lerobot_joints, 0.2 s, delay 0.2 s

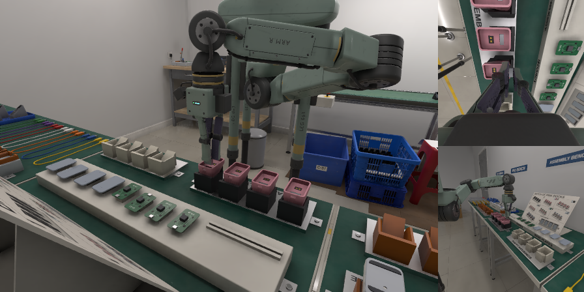R joints -55 107 72 120 67 96 33, 609 -61 83, 1 0 -100, 98 -21 1, 7. Torso joints 619. Base. Camera 1068 118 309, -87 -29 -39, -32 95 1
{"j1.pos": -54.8, "j2.pos": 106.9, "j3.pos": 71.7, "j4.pos": 119.8, "j5.pos": 66.8, "j6.pos": 96.5, "j7.pos": 32.9, "grip.pos": 6, "t1.pos": 618.6, "forward.pos": 0.0, "left.pos": 0.0, "turn_left.pos": 0.0}

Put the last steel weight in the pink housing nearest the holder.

{"j1.pos": -55.1, "j2.pos": 106.6, "j3.pos": 71.3, "j4.pos": 123.5, "j5.pos": 65.7, "j6.pos": 95.5, "j7.pos": 30.1, "grip.pos": 4, "t1.pos": 618.6, "forward.pos": 0.1, "left.pos": 0.0, "turn_left.pos": 0.0}
